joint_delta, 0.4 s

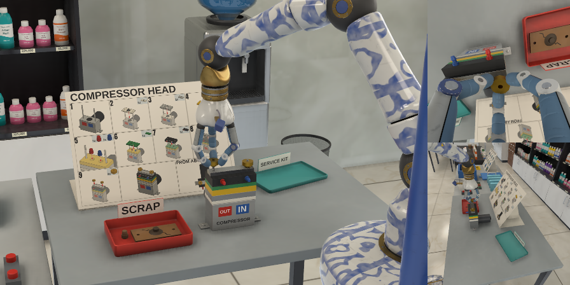R joints -9 31 17 90 -10 60 -5, 524 181 172, 1 -1 -100, 82 57 0, 20, tips 0 -17 146, 17 10 146, -16 9 146. Torso joints 539. Base. Camera -753 1001 797, 79 -50 -36, -54 -84 1

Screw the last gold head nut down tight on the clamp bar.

R499507498505498488501485t500509496i488493494m513493493 B500500500
